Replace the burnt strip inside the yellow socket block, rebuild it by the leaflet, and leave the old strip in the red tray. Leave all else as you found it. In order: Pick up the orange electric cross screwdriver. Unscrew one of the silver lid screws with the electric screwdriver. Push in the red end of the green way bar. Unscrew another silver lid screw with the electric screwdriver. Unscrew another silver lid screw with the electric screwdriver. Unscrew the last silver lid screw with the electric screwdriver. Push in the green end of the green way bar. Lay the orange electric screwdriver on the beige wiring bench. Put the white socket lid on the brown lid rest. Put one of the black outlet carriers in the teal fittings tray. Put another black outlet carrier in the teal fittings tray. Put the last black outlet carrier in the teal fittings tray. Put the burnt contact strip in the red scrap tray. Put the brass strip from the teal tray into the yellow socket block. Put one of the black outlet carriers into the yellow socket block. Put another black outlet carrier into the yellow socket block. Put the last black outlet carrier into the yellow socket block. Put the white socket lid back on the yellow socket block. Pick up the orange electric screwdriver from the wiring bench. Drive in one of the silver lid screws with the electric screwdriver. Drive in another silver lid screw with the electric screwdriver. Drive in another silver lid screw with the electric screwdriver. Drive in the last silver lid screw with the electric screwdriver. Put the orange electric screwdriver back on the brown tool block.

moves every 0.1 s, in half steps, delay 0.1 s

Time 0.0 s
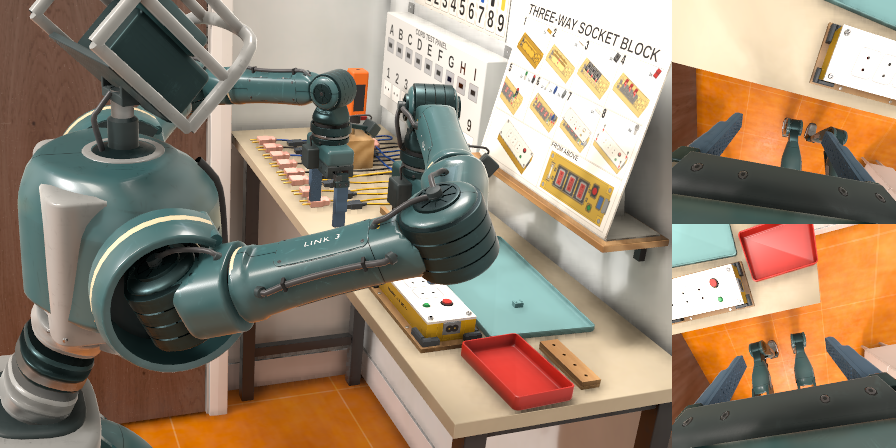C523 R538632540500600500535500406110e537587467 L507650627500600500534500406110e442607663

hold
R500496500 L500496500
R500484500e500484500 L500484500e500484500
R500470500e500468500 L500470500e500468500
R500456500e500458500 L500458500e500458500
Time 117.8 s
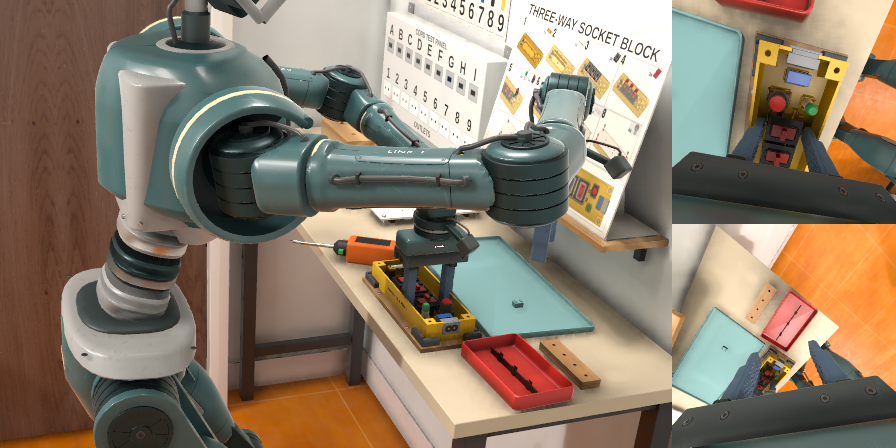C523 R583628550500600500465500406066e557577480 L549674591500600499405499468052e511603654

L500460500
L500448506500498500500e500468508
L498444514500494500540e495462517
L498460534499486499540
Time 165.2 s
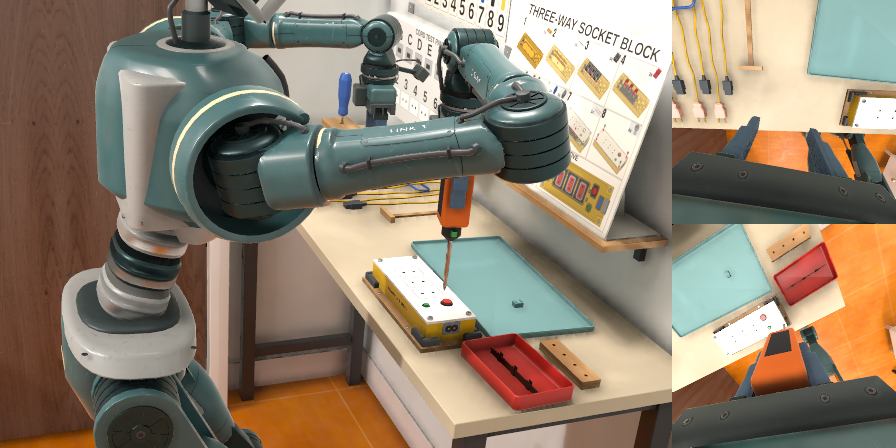C523 R553618565500600500506500400042e558570490 L528634669501600500513500401066e456586690

R511496395499520501500e463508399 L475486416500518500500e510488498
R511496398499518501500e456512404 L472488410500520500500e517490500
R511496401500516500500 L470488409500520500500
R511496409500516500500 L472486410500520500500
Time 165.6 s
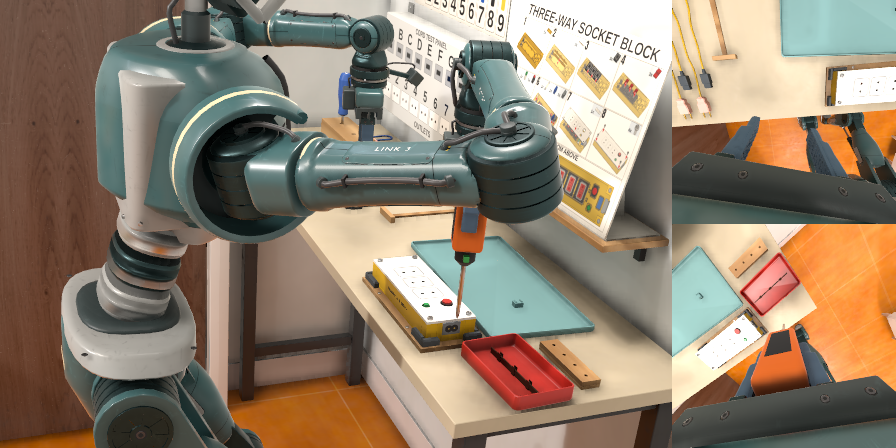C523 R555618542500600501491501400042e550572468 L522632651501600500499500400066e458584690

R508496430497512500500 L473488414499520501500
R506496456497508500500 L475490424499516501500
R504498479 L481492444499512501500
L489494462499508501500
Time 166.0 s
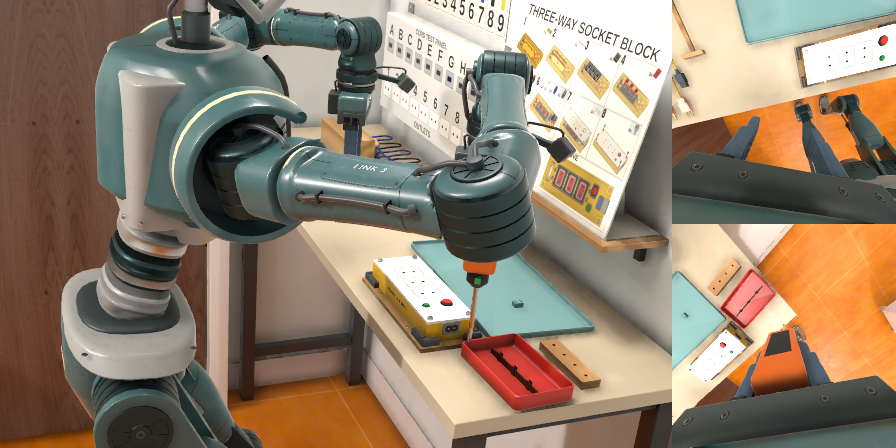C523 R556617526500600500482500402042e542576454 L516629633501600500485500401066e466583688

R500498500500500500500 L495498482500504500500
hold
hold
hold
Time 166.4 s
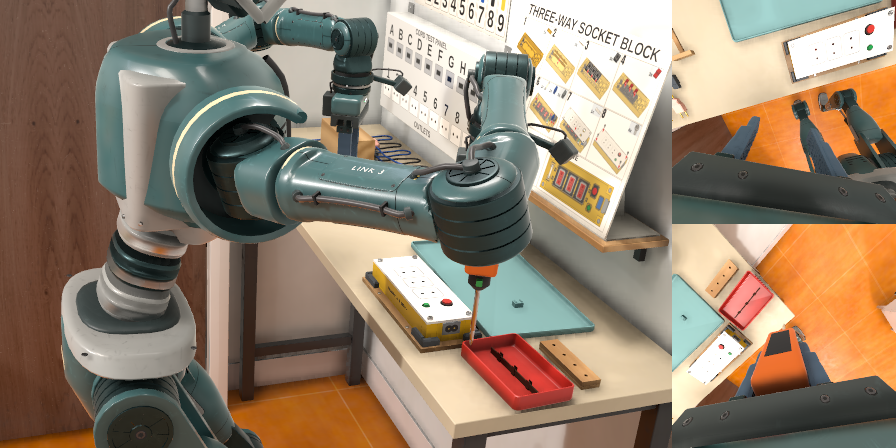C523 R557617526500600500482500402042e541576454 L515628628501600500482500402066e469582687

L500500500
R500500500
hold
R500500500
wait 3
B501501502
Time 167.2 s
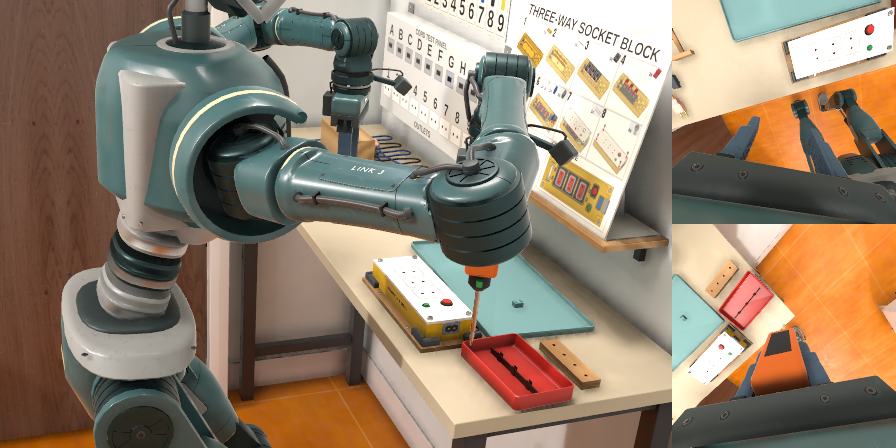C523 R557618526500600500481500402042e541576454 L515628628501600500482500402066e469582687

B502504506
B504507513
B507511520
B510516527
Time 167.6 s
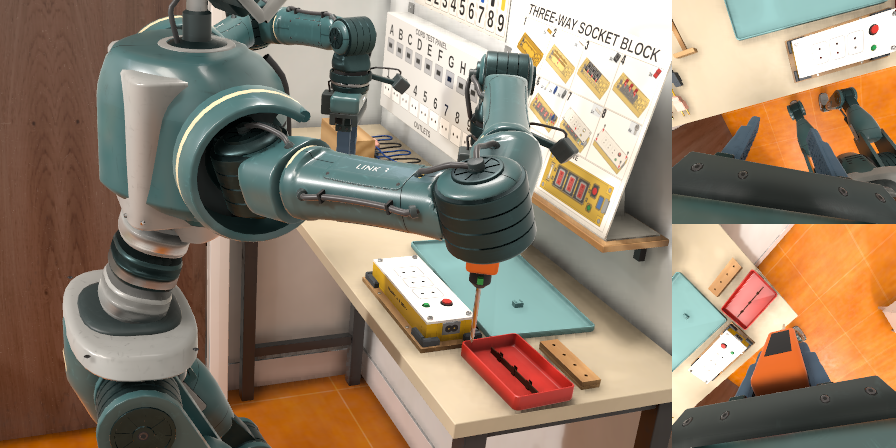C523 R557618529500600500483500401042e543576457 L514628630501600500483500401066e467582689

B512519534
B513522540
B514526545
B516529550
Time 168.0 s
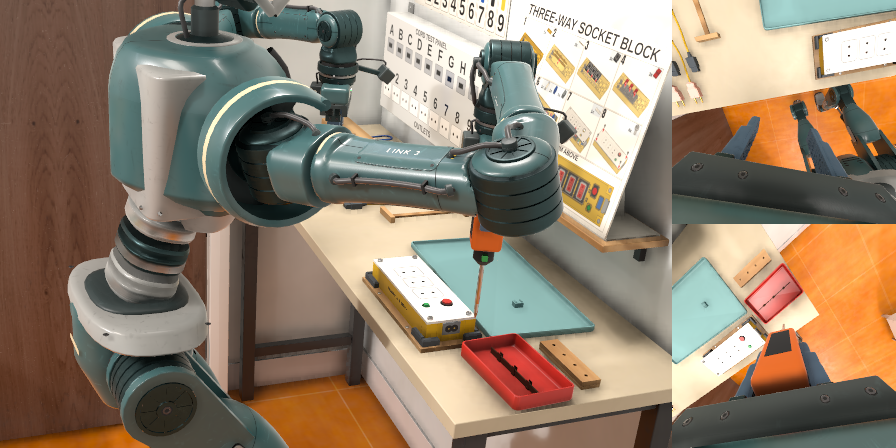C523 R561618546500600500492500400042e555576476 L509628643501600500492500400066e456582699

B518531555
B519533559
B520536562
B520538565
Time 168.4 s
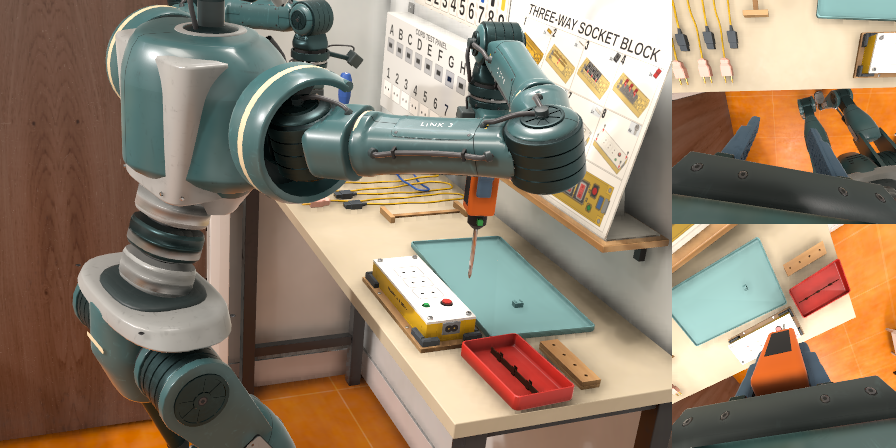C523 R563618582500600500510500400042e569576509 L495628668501600500510500400066e434582713

B521539567
B521539569
B522539569
B522539569
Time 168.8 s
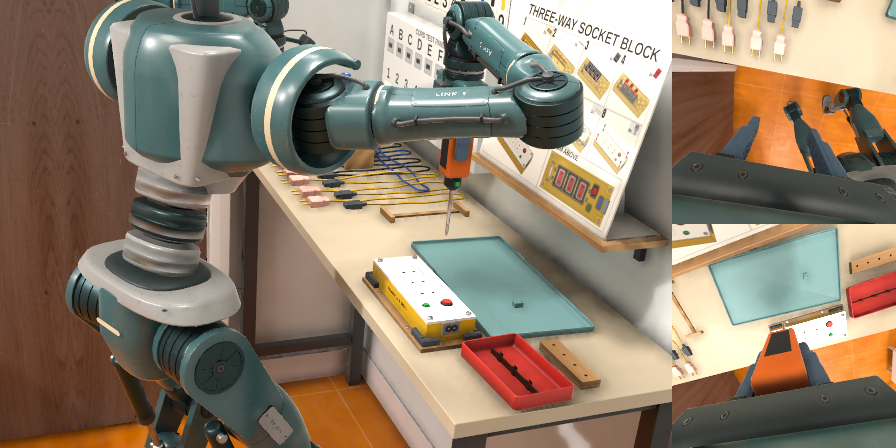C523 R558618623500600500530500405042e578576552 L473628694501600500530500405066e405582725

B521539568
B521538566
B520537564
B519535562
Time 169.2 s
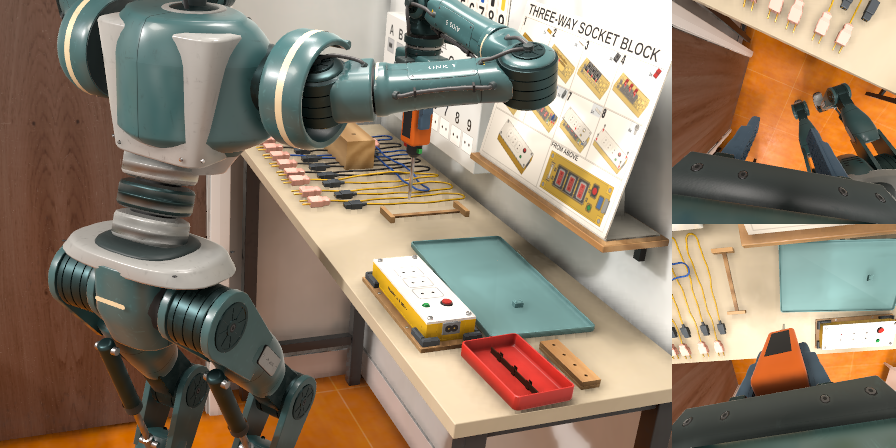C523 R544618662500600500549500413042e578576598 L446628714501600501549500413066e373582730

B518533559
B518531554
B517528549
B515525544
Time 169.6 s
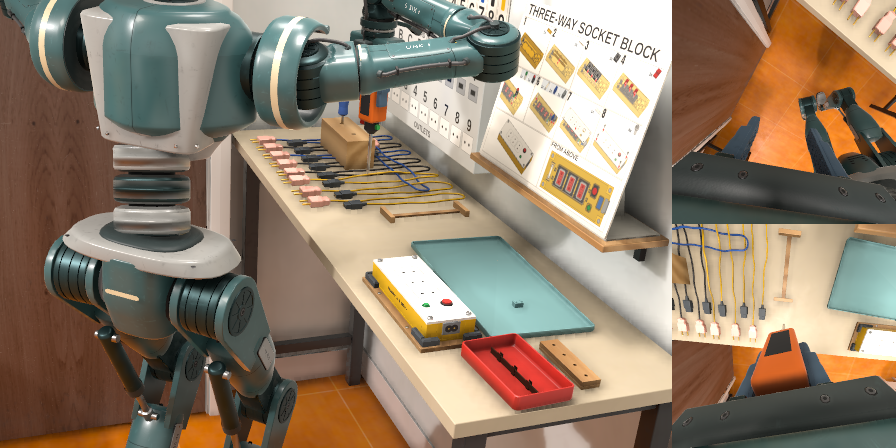C523 R525618693500600500564500423042e571576636 L420628727501600501564500423066e345582729

B512522538
B510518532
B508514526
B507510519
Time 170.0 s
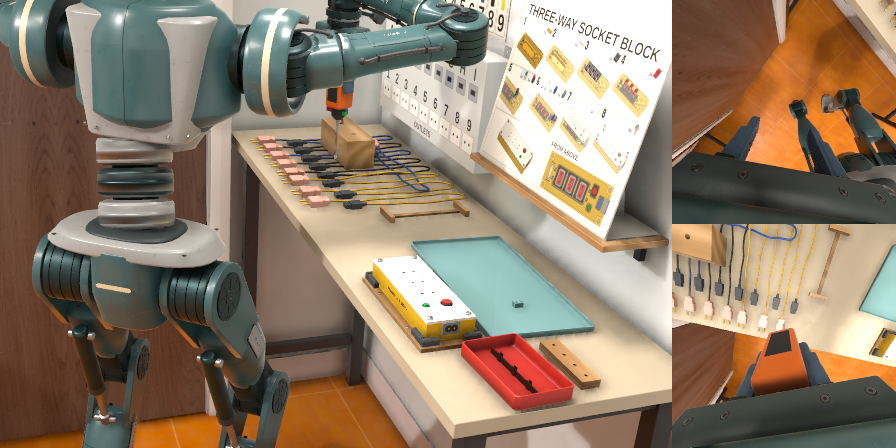C523 R510618712500600500572500431042e562576660 L401628732501600501573500431066e327582726

B505507512
hold
hold
hold
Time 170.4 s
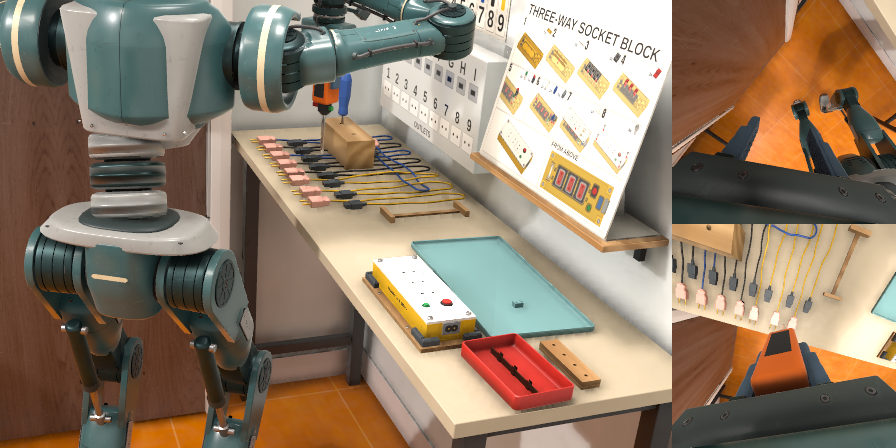C523 R504618718500600500575500434042e558576668 L395628734500600501575500434066e321582725

hold
hold
R502498507500506500500
R505498515500514500500
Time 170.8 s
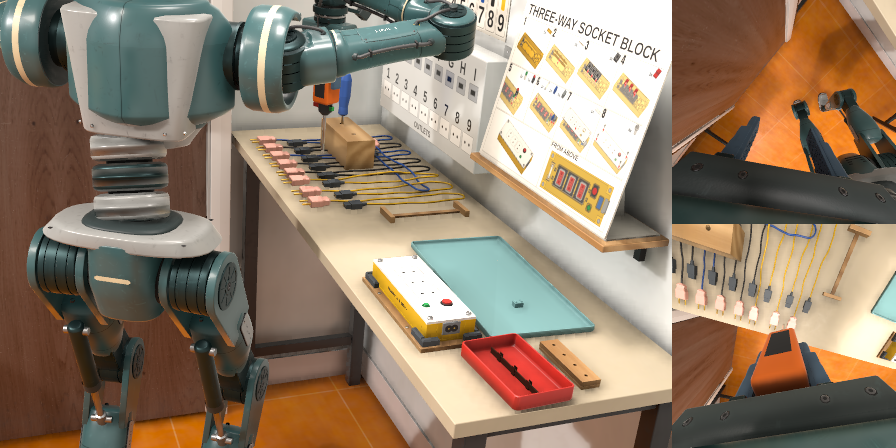C523 R505618718500600500575500434042e559576668 L395628734500600501575500434066e321582725

R506498525500524500500
R509498534500532500500
R511500538500534500500
R510500539501536499500
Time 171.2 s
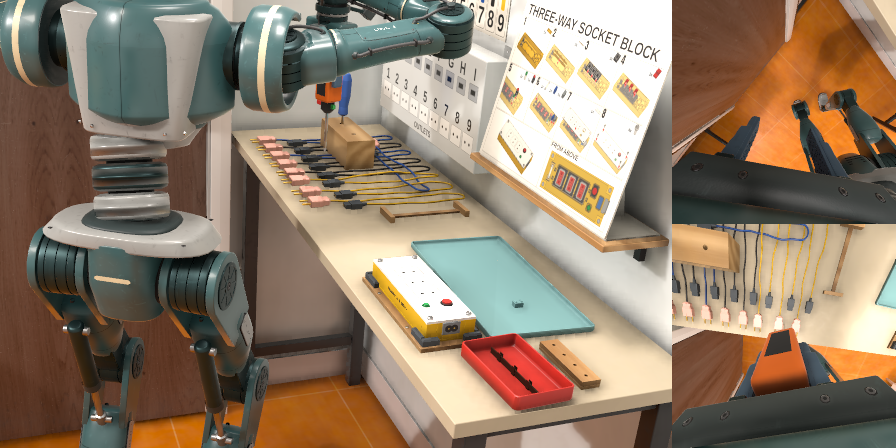C523 R506618723500600500563500422042e558576671 L395628734500600501575500434066e321582725

R510498539501536499500
R510498539500536500500
R511500538500536500500
R512500539500538500500
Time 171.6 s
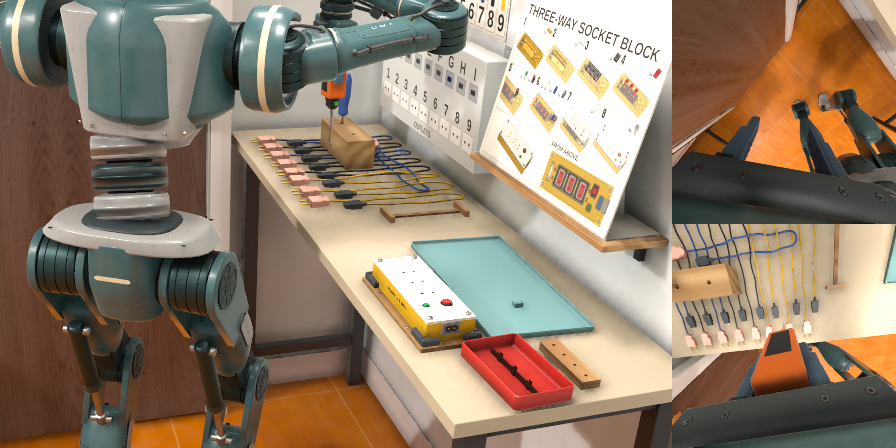C523 R508618731501600500543500410042e556575676 L395628734500600501575500434066e321582725

R511498541500538500500
R510498539501536499500e487492523
R510498539501534499500e488488519
R511498538501536499500
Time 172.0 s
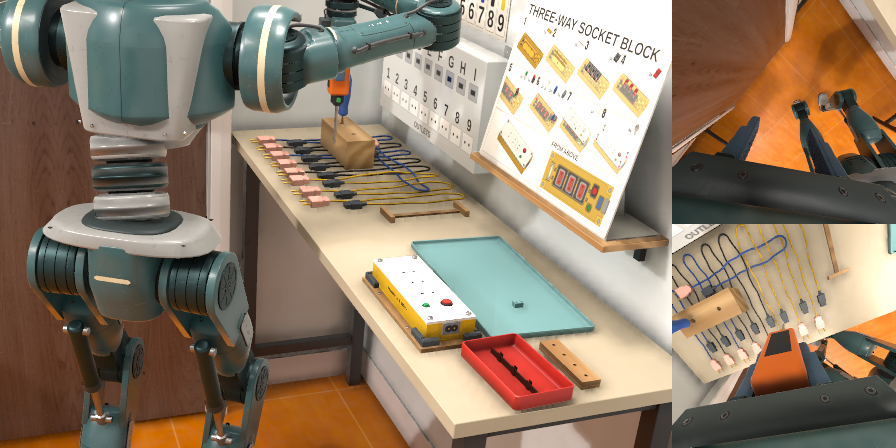C523 R511618739500600499516499401042e553574680 L395628734500600501575500434066e321582725

R510498539500536500500
R510498539500536500500
R511498538500536500500
R511500538500536500500
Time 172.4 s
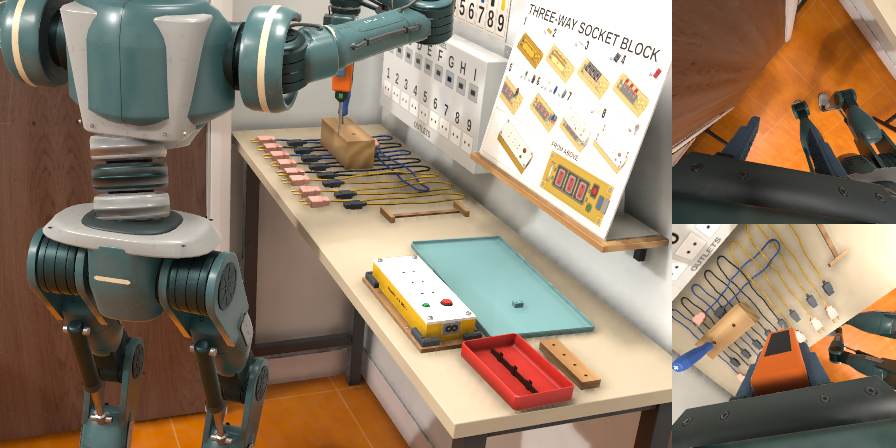C523 R513618749501600499485499401042e550573685 L395628734500600501575500434066e321582725

R510500539501536499500
R510498539501536499500
R510496539501536501500
R510498539501536501500
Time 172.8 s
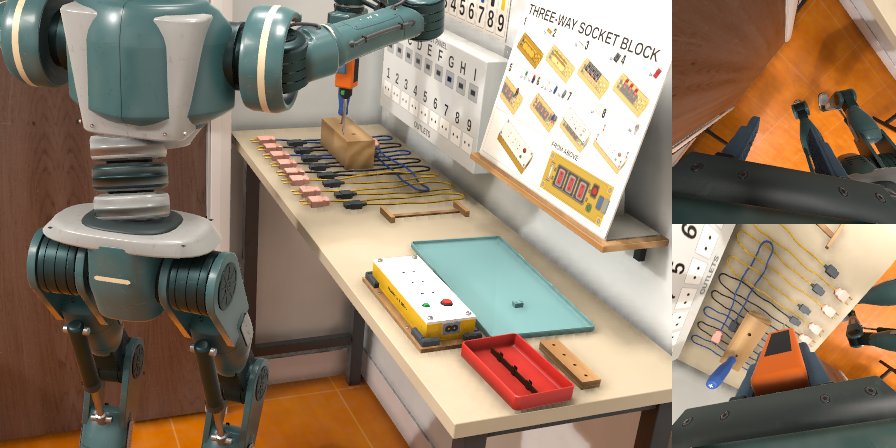C523 R516619758501600499458499409042e546573691 L395628734500600501575500434066e321582725

R510498539500536500500
R510498539499536499500
R511500538501536499500
R511500538501536499500
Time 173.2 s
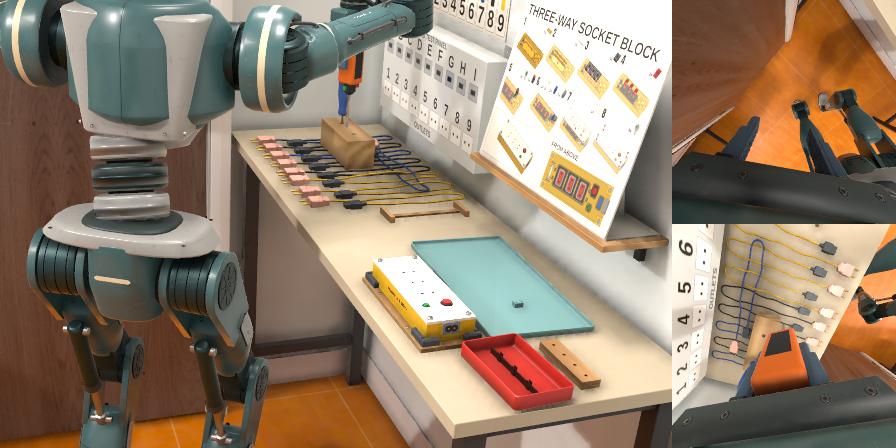C523 R518619765500600498437499422042e541573697 L395628734500600501575500434066e321582725

R512498539500538500500
R510498539500536500500
R510498539500536500500
R510498537501534499500
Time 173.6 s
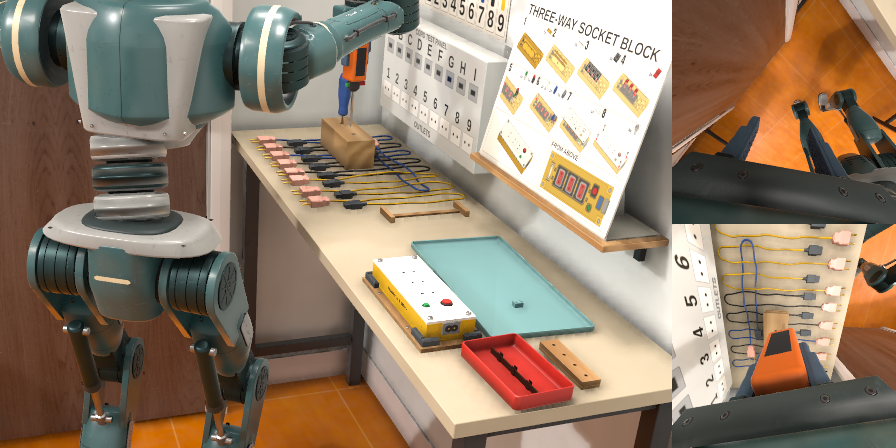C523 R521619775500600498416499445042e535573703 L395628734500600501575500434066e321582725

R509498531501530499500
R506502525500524500500
R503512517500514500500
R502522507501506499500
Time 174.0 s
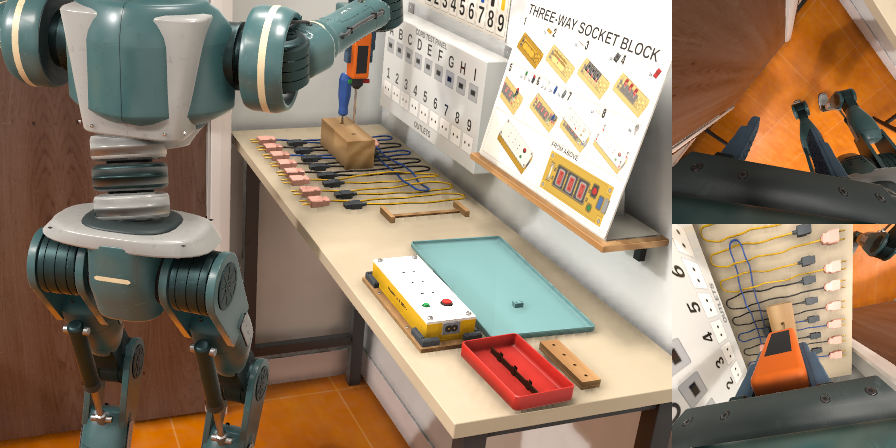C523 R523620782500600498406499466042e528573709 L395628734500600501575500434066e321582725

R501516501
hold
hold
hold
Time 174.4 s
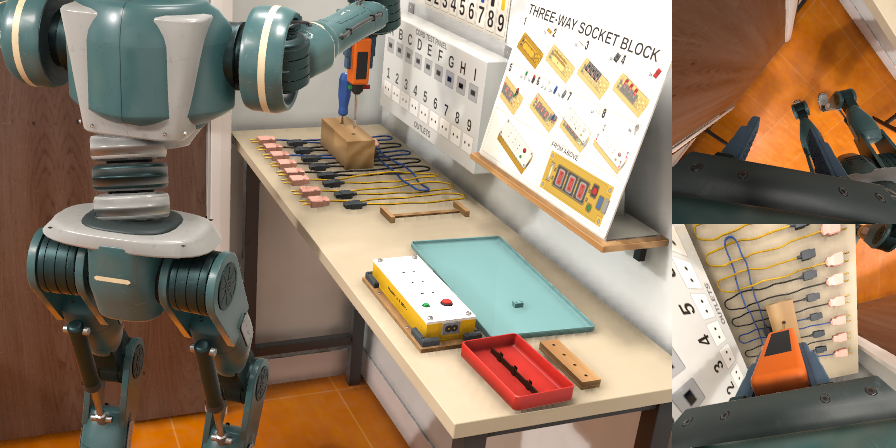C523 R523623783500600499405500468042e528575709 L395628734500600501575500434066e321582725

hold
hold
R500496497
hold
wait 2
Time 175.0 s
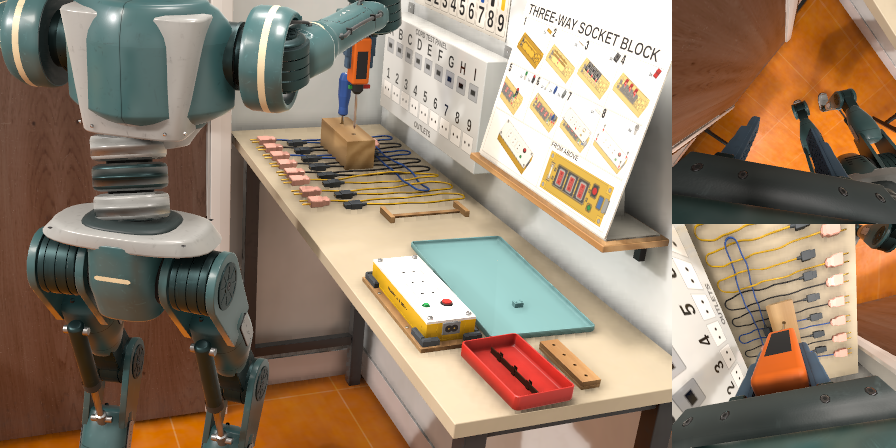C523 R523623783500600499405500468042e528575709 L395628734500600501575500434066e321582725

R500512500
R501526499499502501500
R501536499
R500542500
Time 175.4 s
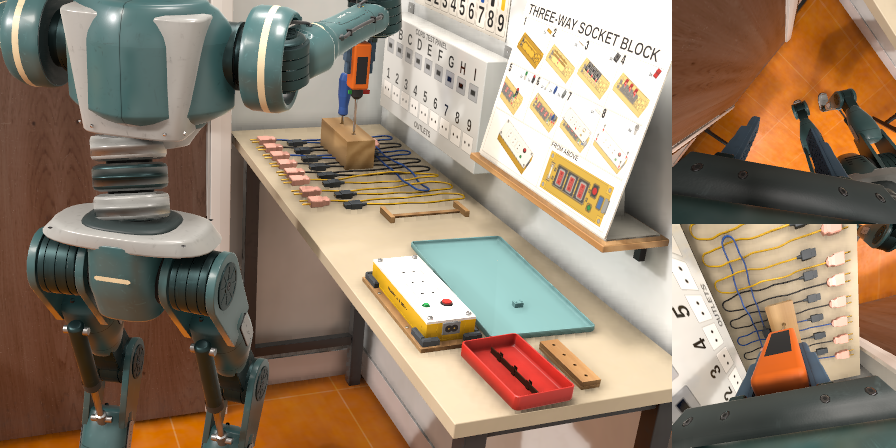C523 R523627783499600498405499469042e528576709 L395628734500600501575500434066e321582725

R499552499
R500560500
R501550499
R501532499
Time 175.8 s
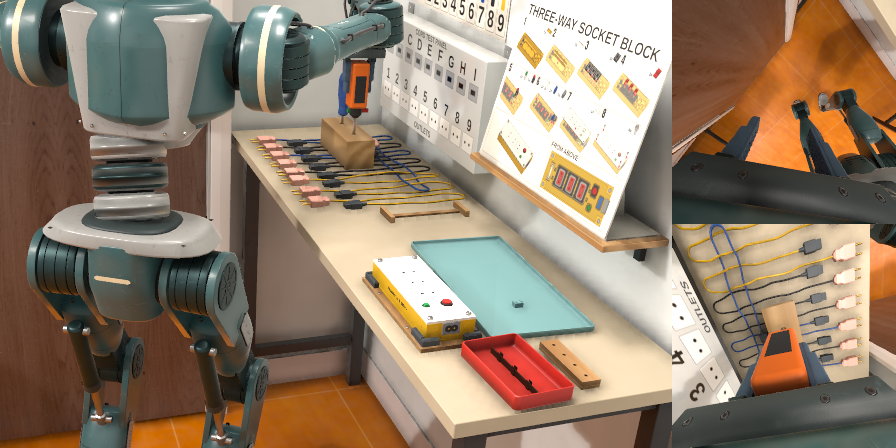C523 R523639783499600498405499469042e530582709 L395628734500600501575500434066e321582725

R499514499
hold
hold
hold
R501498499500500500520
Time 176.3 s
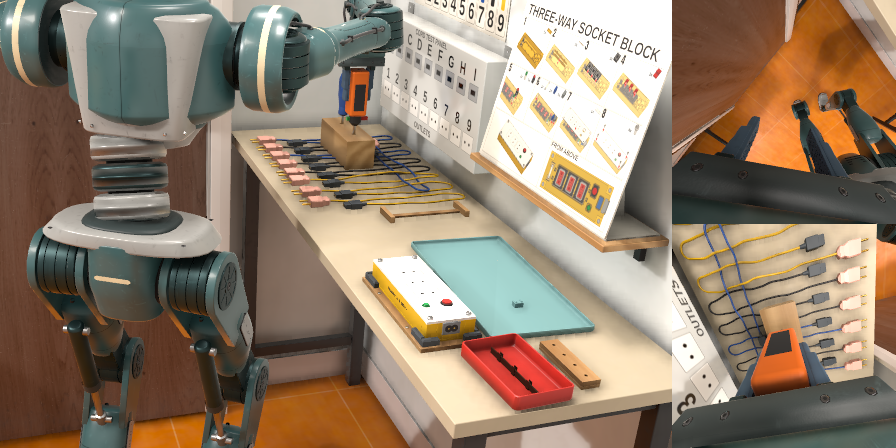C523 R523642783499600498405499469042e530584709 L395628734500600501575500434066e321582725

hold
hold
hold
hold
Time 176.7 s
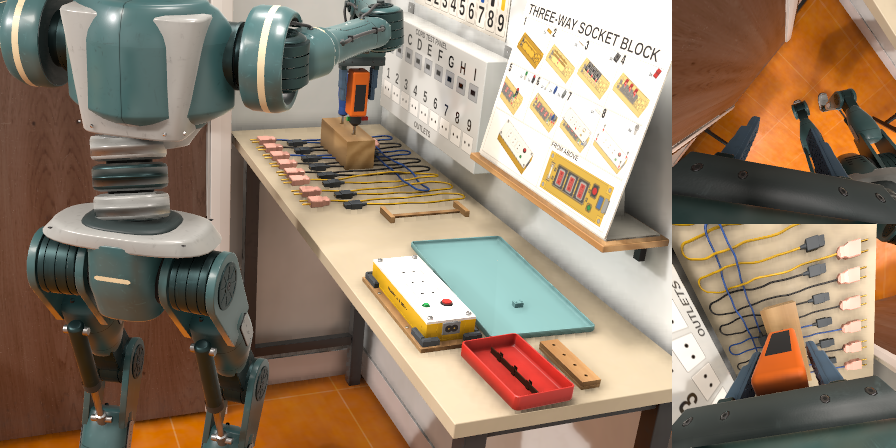C523 R523642782499600499405499469062e530584709 L395628734500600501575500434066e321582725

hold
R500490500
R500472500
R500444500
R499418499
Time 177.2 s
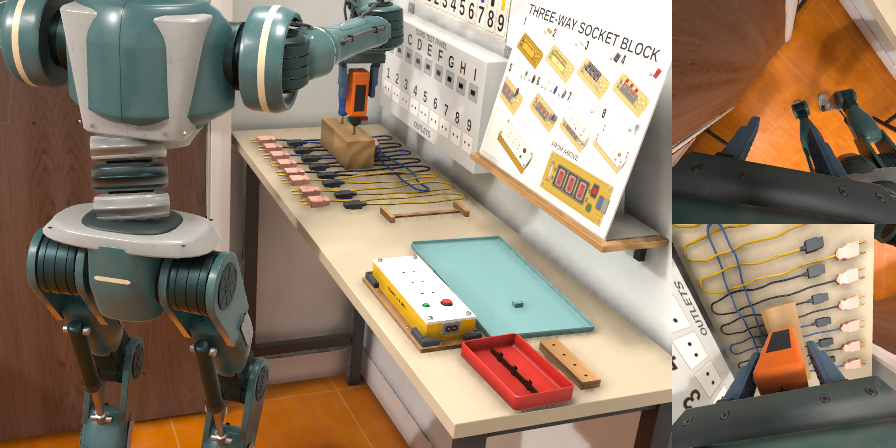C523 R523639783499600498405499469062e530583709 L395628734500600501575500434066e321582725

R499410499e490452496
R497420497
R494440483500500500540
R490462463500500500540
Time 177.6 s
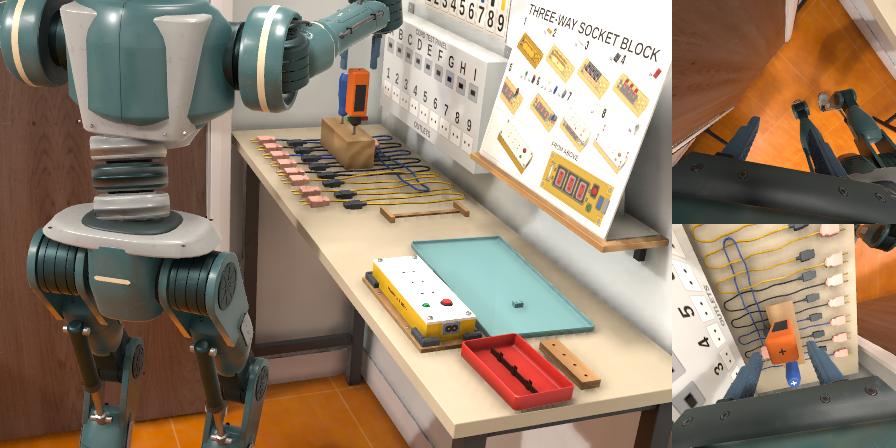C523 R523622782500600499405499469062e528574709 L395628734500600501575500434066e321582725

R486482440500500500540
R479496420499500501536
R475502407
R473504406
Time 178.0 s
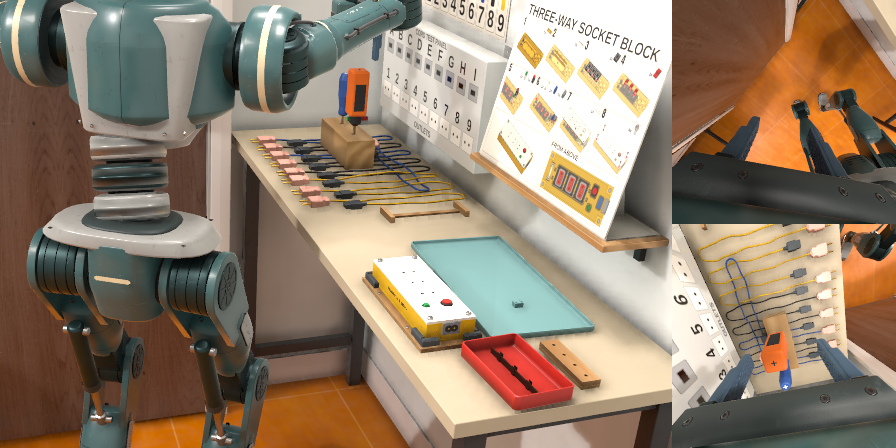C523 R520616773500600499405500469087e539571699 L395628734500600501575500434066e321582725

R478504419
R484502441
R489500465
hold
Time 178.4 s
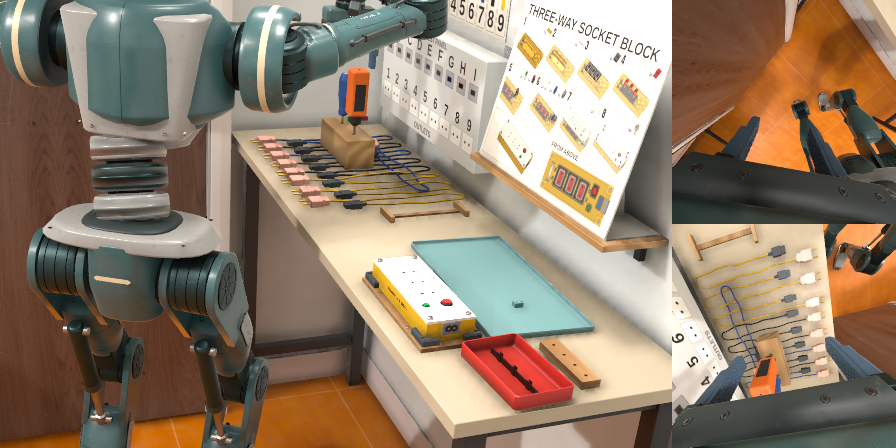C523 R515617753500600499405499469110e549571687 L395628734500600501575500434066e321582725

hold
R500502500
hold
hold
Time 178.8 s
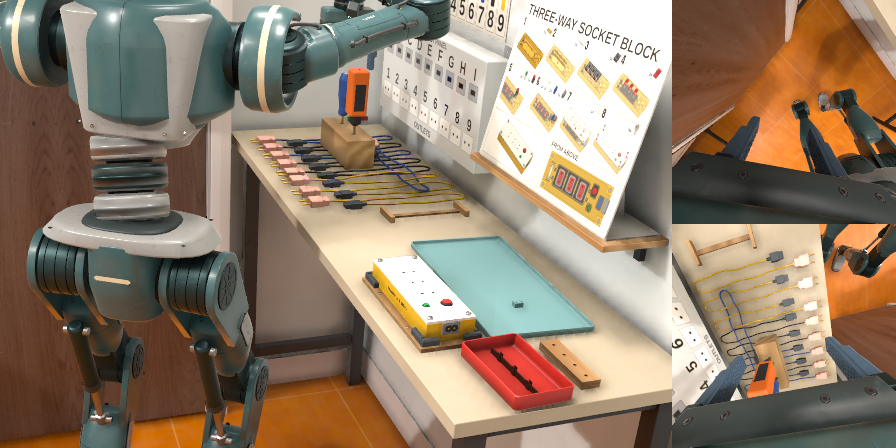C523 R514617751499600499405499469110e549572686 L395628734500600501575500434066e321582725

hold
hold
hold
hold
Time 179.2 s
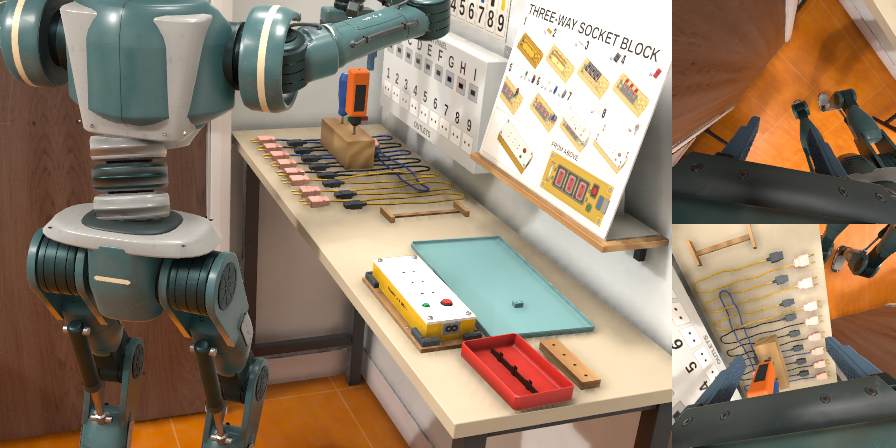C523 R514617751499600499405499469110e549572686 L395628734500600501575500434066e321582725

hold
hold
hold
hold
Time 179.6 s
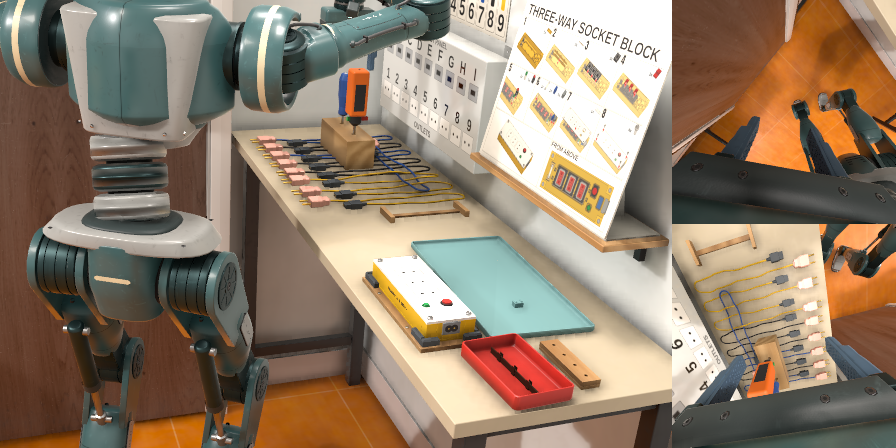C523 R514617751499600499405499469110e549572686 L395628734500600501575500434066e321582725

done
